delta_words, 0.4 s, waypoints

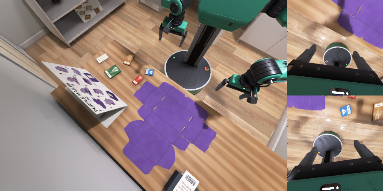R 145 565 538, 0 100 0, -92 0 40, 110. L 433 613 245, 0 100 0, -92 0 40, 110. Base. Camera 1628, -1 94 35, 100 1 0

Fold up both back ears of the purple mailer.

R left 1 away 1 tipaway 0 L left 1 up 1 away 1 tipaway 0 B528526470
